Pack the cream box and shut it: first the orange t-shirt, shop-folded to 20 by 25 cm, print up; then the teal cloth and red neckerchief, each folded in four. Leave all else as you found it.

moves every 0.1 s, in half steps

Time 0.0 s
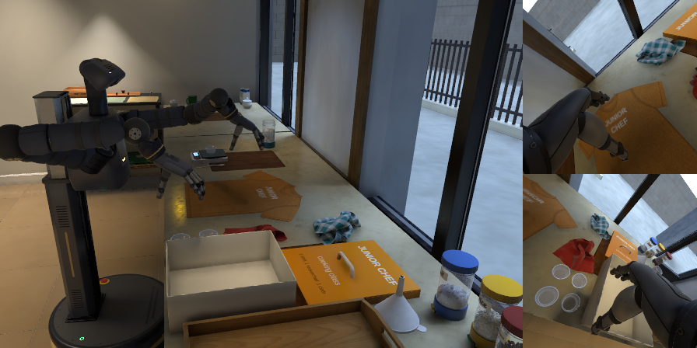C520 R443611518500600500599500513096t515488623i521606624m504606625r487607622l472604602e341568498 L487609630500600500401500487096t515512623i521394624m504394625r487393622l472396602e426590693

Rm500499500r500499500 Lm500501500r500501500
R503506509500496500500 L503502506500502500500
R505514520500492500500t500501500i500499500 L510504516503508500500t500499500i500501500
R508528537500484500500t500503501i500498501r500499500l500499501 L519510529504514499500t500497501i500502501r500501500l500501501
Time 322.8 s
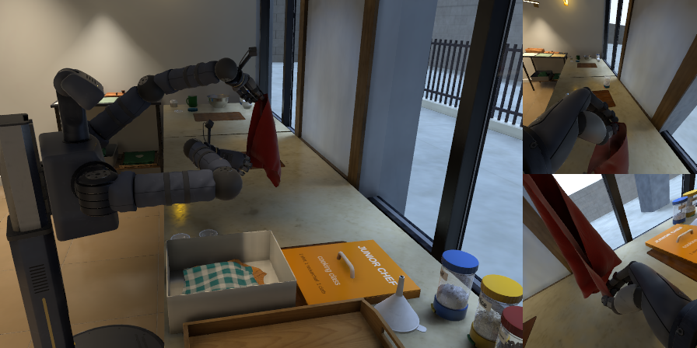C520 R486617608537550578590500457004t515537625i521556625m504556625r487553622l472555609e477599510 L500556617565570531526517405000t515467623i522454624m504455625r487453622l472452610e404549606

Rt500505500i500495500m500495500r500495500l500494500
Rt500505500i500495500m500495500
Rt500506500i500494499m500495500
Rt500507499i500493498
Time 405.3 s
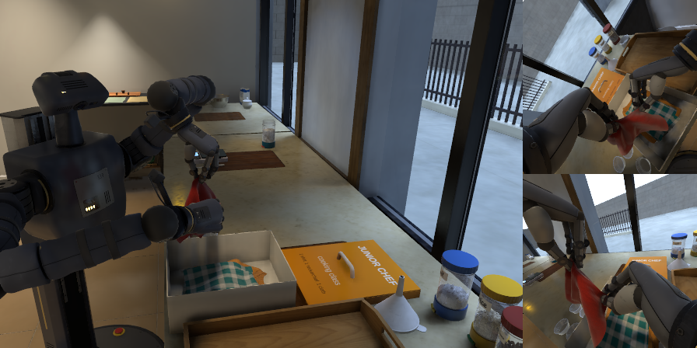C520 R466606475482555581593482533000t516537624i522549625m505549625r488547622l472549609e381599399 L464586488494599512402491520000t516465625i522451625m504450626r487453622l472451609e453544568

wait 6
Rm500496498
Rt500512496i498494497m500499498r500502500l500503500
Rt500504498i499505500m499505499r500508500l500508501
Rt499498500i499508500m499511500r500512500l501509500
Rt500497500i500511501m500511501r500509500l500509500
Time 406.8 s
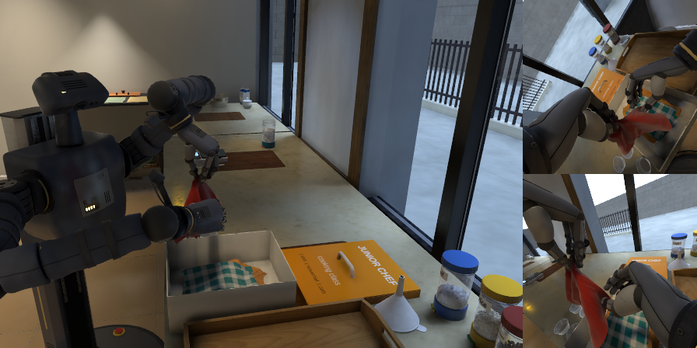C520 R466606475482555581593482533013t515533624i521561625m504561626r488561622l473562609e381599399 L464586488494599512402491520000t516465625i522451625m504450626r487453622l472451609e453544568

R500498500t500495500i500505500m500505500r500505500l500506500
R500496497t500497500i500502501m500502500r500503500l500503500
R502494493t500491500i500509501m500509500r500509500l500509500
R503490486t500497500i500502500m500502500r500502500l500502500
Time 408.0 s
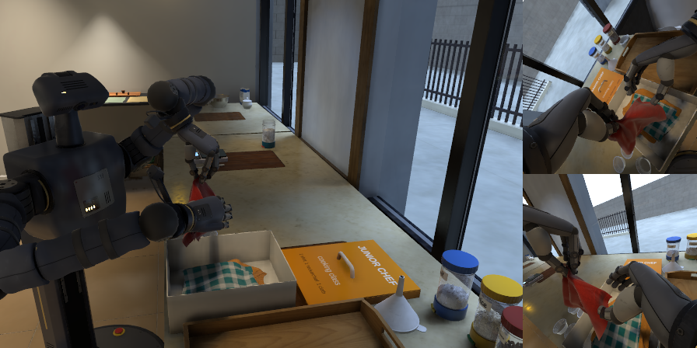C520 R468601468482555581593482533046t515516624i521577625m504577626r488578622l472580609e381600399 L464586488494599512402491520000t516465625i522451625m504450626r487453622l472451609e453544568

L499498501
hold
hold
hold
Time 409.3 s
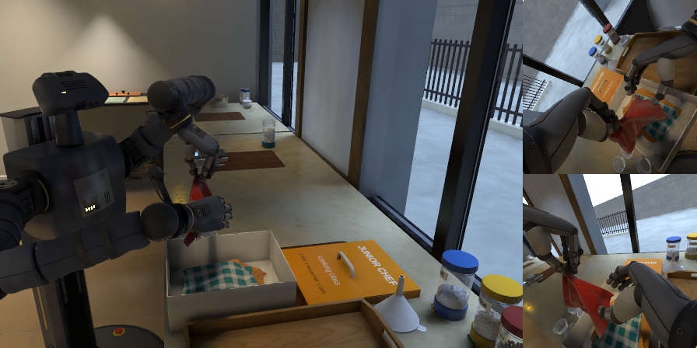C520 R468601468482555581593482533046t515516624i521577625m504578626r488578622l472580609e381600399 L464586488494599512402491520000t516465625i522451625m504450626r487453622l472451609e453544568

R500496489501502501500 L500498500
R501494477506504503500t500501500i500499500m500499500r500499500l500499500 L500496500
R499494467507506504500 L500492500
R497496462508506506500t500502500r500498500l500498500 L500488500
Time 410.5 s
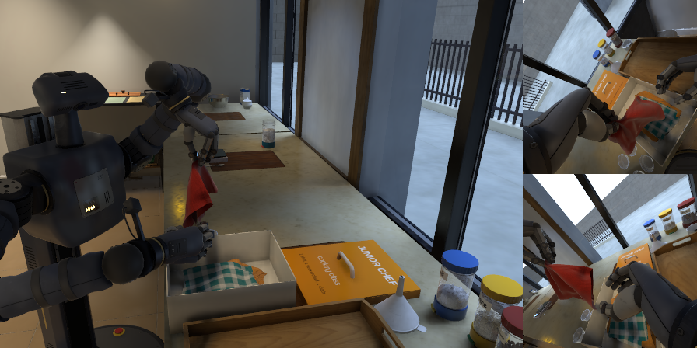C520 R460606456491527596599497511032t515525624i521572625m504573625r488572622l472574609e365613394 L464574488494599512402491520000t516465625i522451625m504450626r487453622l472451609e450541567

R478512515513506507500t500499500i500499500m500499500 L500480500
R481506526507504504500t500505500i500497500m500498500r500499500 L501486501
R485502528503502503500t500499500i500501500m500500501 L501492501
R490502521503502503500t500505500i500498500m500498500
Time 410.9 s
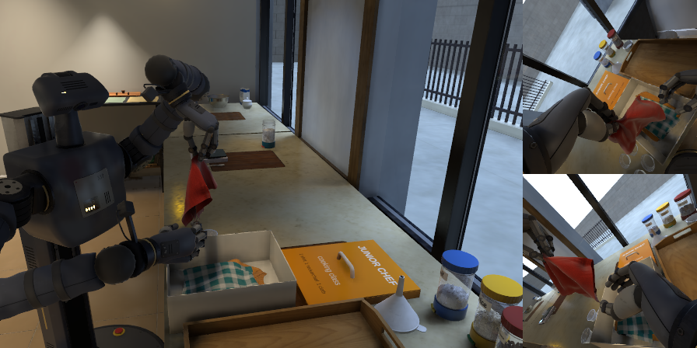C520 R456607461493522597600499507029t515527624i521570625m504572625r488571622l472573609e359614393 L464571488494599512402491520000t516465625i522451625m504450626r487453622l472451609e449540566

R495500513t500496500i500500501 L500498500
R498500504t500497501i500500501
hold
hold
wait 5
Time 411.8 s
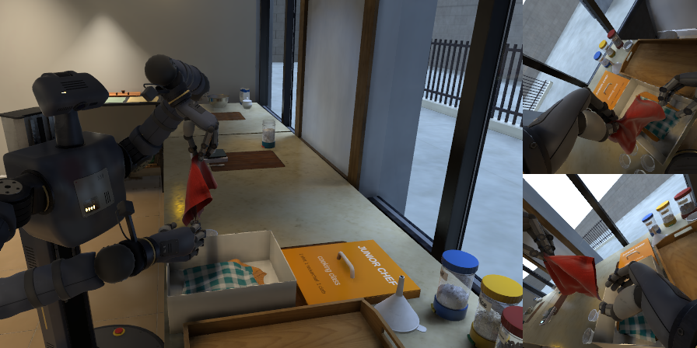C520 R456607462493521598600500507031t515524625i521570626m504570625r488571622l472573609e359614393 L464571488494599512402491520000t516465625i522451625m504450626r487453622l472451609e449540566

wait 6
R500504503503500500500
R501508504507500502500
R500512506511502500500e497528506
R500516508514502500500e497538508
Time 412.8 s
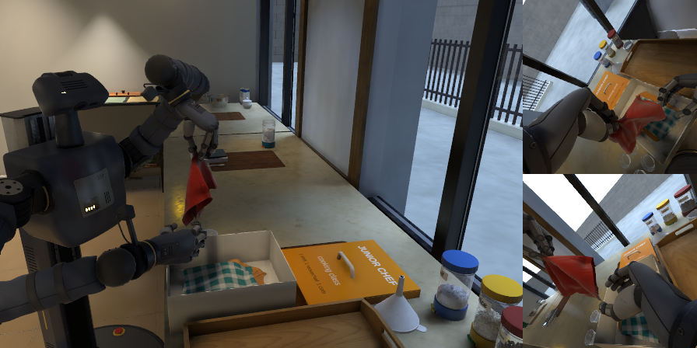C520 R456608463494516598600500506031t515524625i521570626m504570625r488571622l472573609e359617394 L464571488494599512402491520000t516465625i522451625m504450626r487453622l472451609e449540566

R498516513517502500500e497544511
R498514516520502500500e497548514
R500512517520504500500e495550515
R501508518520504500500t500501500i500499500m500499500r500499500l500498500e500548517
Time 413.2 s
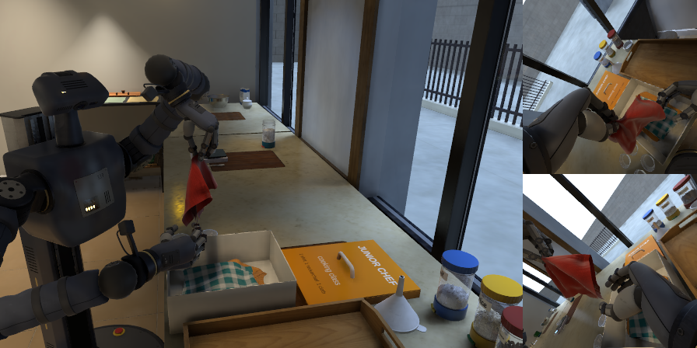C520 R456611466495505600600500505031t515524625i521570626m504570625r488571622l472573609e358627397 L464571488494599512402491520000t516465625i522451625m504450626r487453622l472451609e449540566

R500504520516502502500e501540516
R498502521510500502500i500498499m500501500r500498500l500498500e501530513
R498500521508500500500t500501500m500498500e504522510
R500500520i500498500m500501500r500498500l501499500e504520510
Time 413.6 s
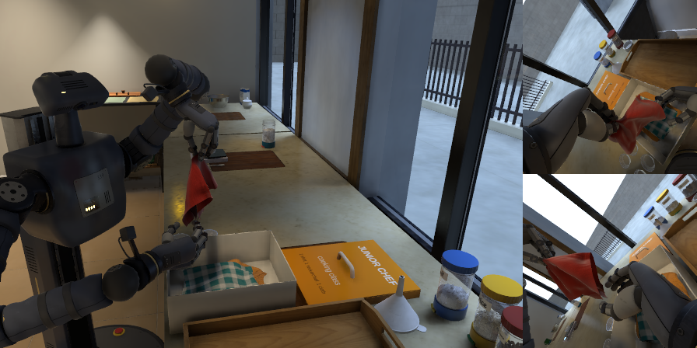C520 R456611470496494600600500504029t515525625i521568625m504570625r488569622l472571609e358634399 L464571488494599512402491520000t516465625i522451625m504450626r487453622l472451609e449540566

R500498517506502500500t500505499i500497500m500499500e504512507
R500498514t500501500i500499500m500498500e501506504
Rm500498500
hold
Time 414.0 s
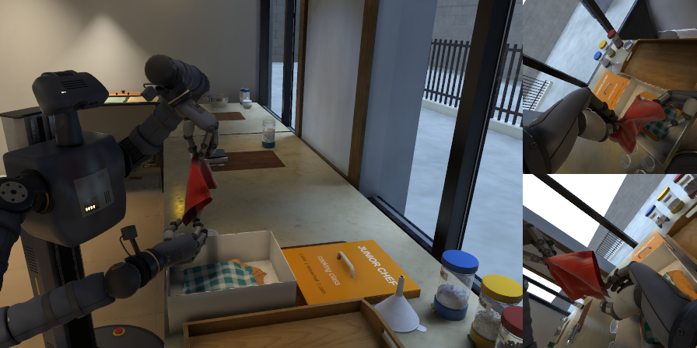C520 R456611473497491600600500503025t515527624i521566625m504568625r488568622l473570609e359636401 L464571488494599512402491520000t516465625i522451625m504450626r487453622l472451609e449540566

Ri500501500
hold
Rt500505500i500497500m500496500r500496500l500496500
Rt500506500i500496500m500495500r500495500l500495500
Ri500496500m500495500r500495500
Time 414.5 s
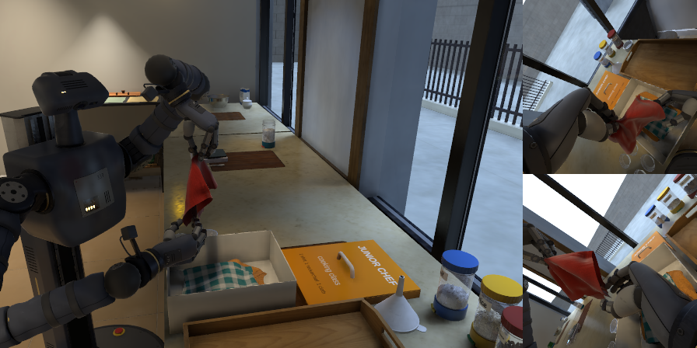C520 R456611473497491600600500503018t515531625i521564625m504564625r488564622l473566609e359636401 L464571488494599512402491520000t516465625i522451625m504450626r487453622l472451609e449540566

Rt500505500i500496500m500495500r500495500l500495500
Rt500505500i500496500m500495500r500495500l500495500
Rt500505500i500496500m500495500r500495500l500495500
Rt500505500i500496500m500495500r500495500l500495500
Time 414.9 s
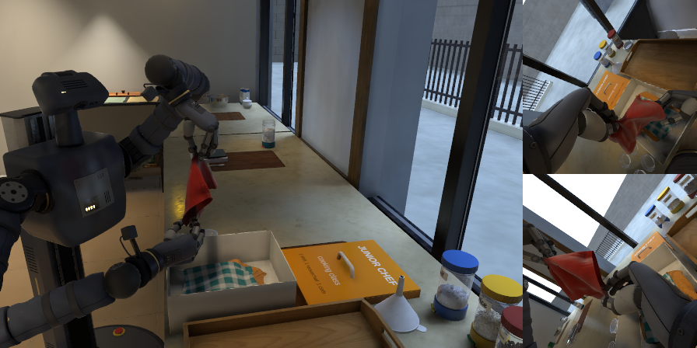C520 R456611473497491600600500503009t516536625i521560625m504559625r488559622l473561609e359636401 L464571488494599512402491520000t516465625i522451625m504450626r487453622l472451609e449540566

Rt499505500i500496500m500495500r500495500l500495500
Rt499505500i500495500m500495500r500495500l500495500
Rt500505500i500495500m500495500r500494500l500495500
Rt500506500i500495500m500495500r500494500l500495500
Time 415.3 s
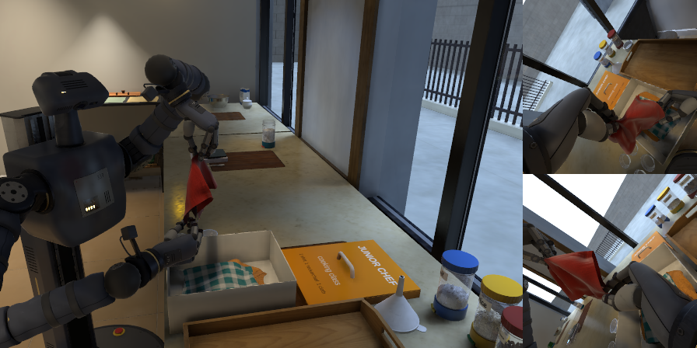C520 R456611473497491600600500503000t515540625i521555626m504553626r488552622l472555609e359636401 L464571488494599512402491520000t516465625i522451625m504450626r487453622l472451609e449540566

Ri500494500m500494500r500494500l500494500
Rt500507499i500493499m500494499l500495500
Rt501505499i500492498
Rt501512497i500494498
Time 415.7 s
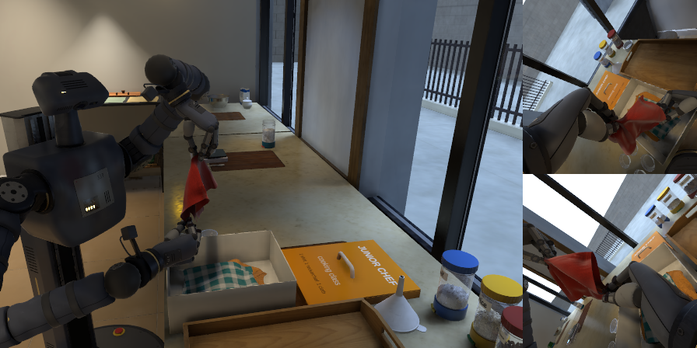C520 R456611473497491600600500503000t514540626i521551626m504550627r488547622l472549610e359636401 L464571488494599512402491520000t516465625i522451625m504450626r487453622l472451609e449540566

Rt502518494i499493497m501495497
Rt502523492i499491496m501494496
hold
hold
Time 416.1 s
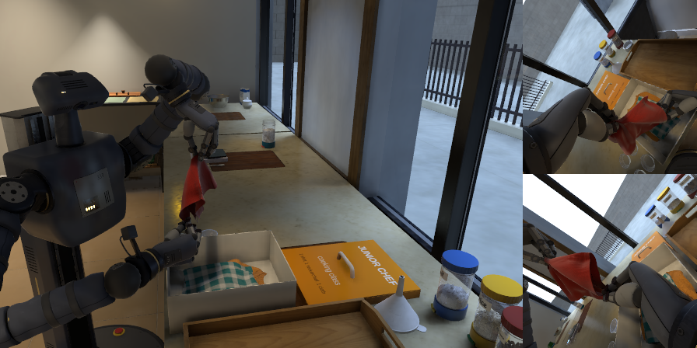C520 R456611473497491600600500503000t514542626i522550625m504550626r488547622l472549609e359636401 L464571488494599512402491520000t516465625i522451625m504450626r487453622l472451609e449540566

hold
hold
hold
hold
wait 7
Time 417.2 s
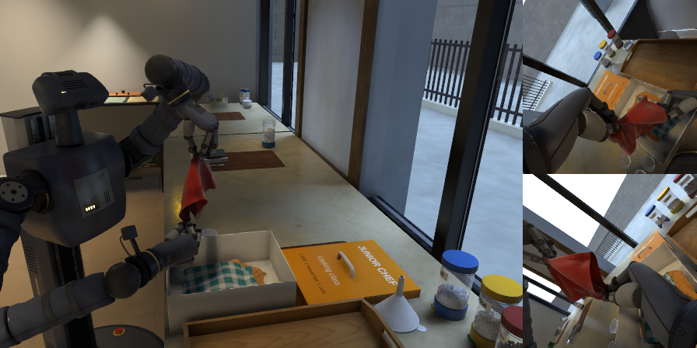C520 R456611473497491600600500503000t514542626i522550625m504550626r488547622l472549609e359636401 L464571488494599512402491520000t516465625i522451625m504450626r487453622l472451609e449540566

R499494496496500498500 L500500500499502499500
R497488489490500498500 L501500501496502498500
R496482482486502497500 L503498503493502498500
R496478479480504497500 L503498503490504498500
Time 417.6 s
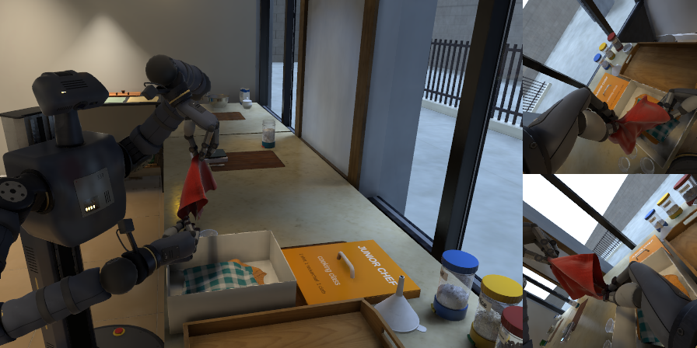C520 R455609471498497600600499502000t514542626i522550625m504550626r488547622l472549609e358632399 L464571488495599509402493521000t516465625i522451625m504450626r487453622l472451609e450540568

R496470476476504495500 L504498502490506498500
R495466474475502494500 L506496503489506497500
R498464474475502494500 L506496503489506497500
R499464476473504495500 L507496502489506497500
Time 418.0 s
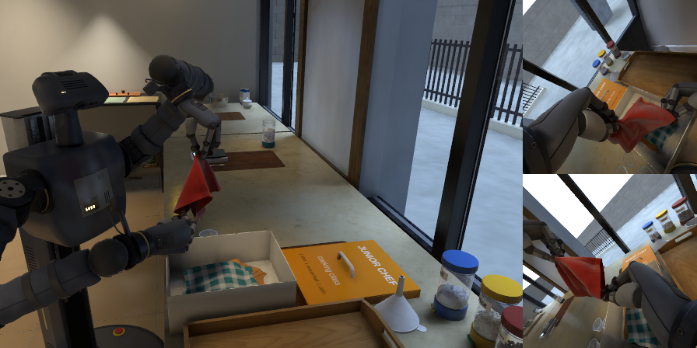C520 R455602465501518598600494500000t514542626i522550625m504550626r488547622l472549609e357623395 L466570489497600501404497526000t516465625i522451625m504450626r487453622l472451609e451541573

R499462479473504495500 L507498502489504497500
R499460482475506494500 L508496503489504497500
R500458486473506492500t503520493 L507496504487506498500
R502458487473508492500 L507496504487508498500
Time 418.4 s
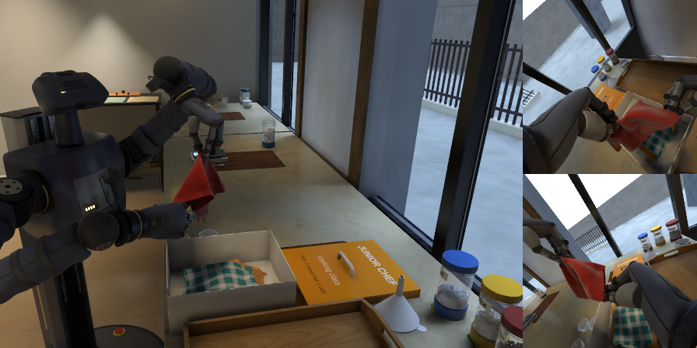C520 R455594461506537593599489498000t514543626i522550625m504549626r488547622l472549609e358614393 L467570489499600492405502530000t516465625i522451625m504450626r487453622l472451609e453543577

R505454487476510492500 L508496503490508498500
R505454487476510492500e507456496 L510496502490506498500
R506452486475510491500e509454497 L507496502489506497500e504508524
R506450489475510491500e514458500 L508496503487508498500
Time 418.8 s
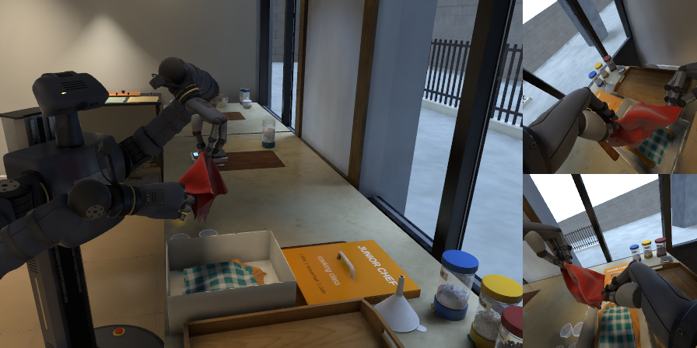C520 R457585457516552584598482493000t514543626i522550625m504549625r488547622l472549609e359605392 L469569489500599484406506535000t516465625i522451625m504450626r487453622l472451609e455546582

R507450493476508492500e517460500 L508494503489508500500
R509452495476508492500 L510496504490506498500
R510452496476510492500 L510494502489506497500
R509452497476510492500 L510494502487508498500
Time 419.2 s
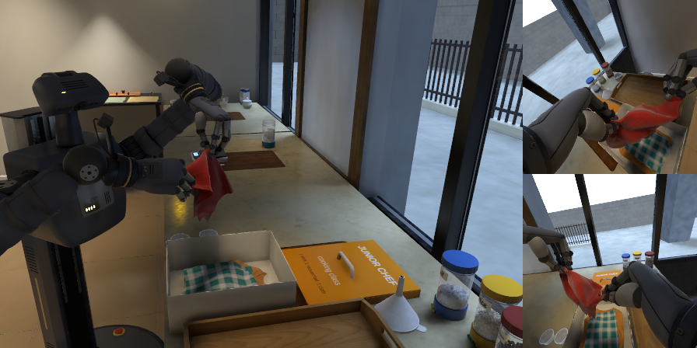C520 R459575456524565572596475490000t514543625i522550625m504549625r488547622l472549609e363596393 L471568489501597476408510539000t516465625i522451625m504450626r487453622l472451609e456548587

R507450502476510492500 L508494503489508500500
R507450504476512492500 L510494504489508500500
R508452506475514494500 L510494502489508500500
R511452506476514495500 L510492502490508498500
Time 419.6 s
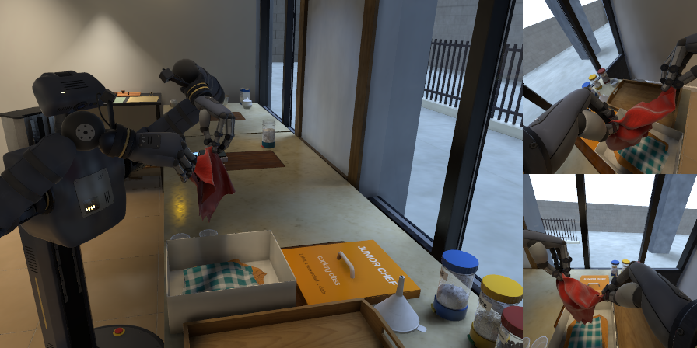C520 R461565456533575557594469487000t514543625i522550625m504549625r488547622l472549609e368587395 L473566489499595468411514544000t516465625i522451625m504450626r487453622l472451609e458552591

R513452507478514494500 L510492502490508498500
R513452507478514494500 L510492502489508500500
R512454510476514495500e521446522 L510492502489508500500
R515454510477516497500 L508492503489510500500
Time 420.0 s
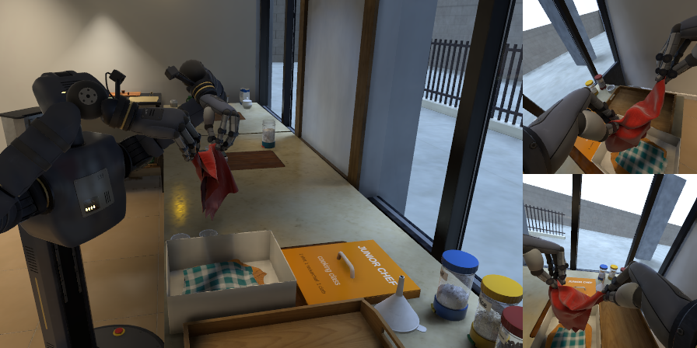C520 R464555457541582540591463483000t514543625i522550625m504549625r488547622l472549609e373577399 L475565489498592461414518548000t516465625i522451625m504450626r487453622l472451609e460555595

R515452513479516495500 L508492503489510500500
R515452513478514494500 L510490502489508500500
R518454513478514494500 L511490500489508500500
R519454515478514494500 L511490500489508500500
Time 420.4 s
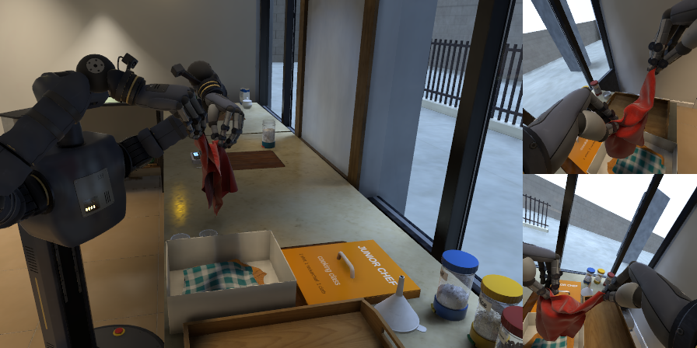C520 R468545459548585522587456480000t514543625i522550625m504549625r488547622l472549609e379566406 L477562489495589454417522552000t516465625i522451625m504451625r487453622l472451609e461559598

R518456516479514495500 L510490502489508500500
R515460516482514495500 L507492502492508500500
R512470513486510497500 L506492500493506498500
R508480509489506497500 L504494499494504500500
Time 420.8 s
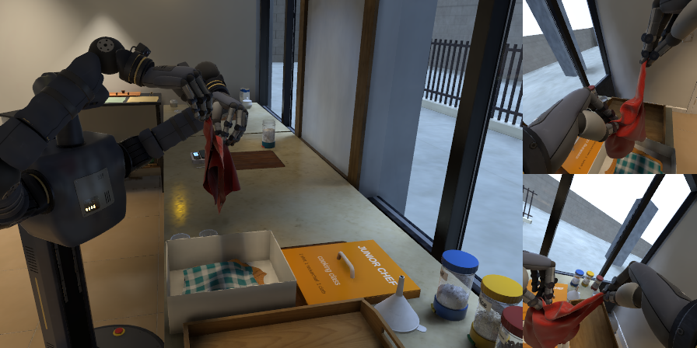C520 R472538461551586507585451478000t514543625i522550625m504549625r488547622l472549609e383557413 L479561489493586449420526554000t516465625i522451625m504451625r487453622l472451609e462562600

R504490504493504498500
hold
hold
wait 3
R500498500
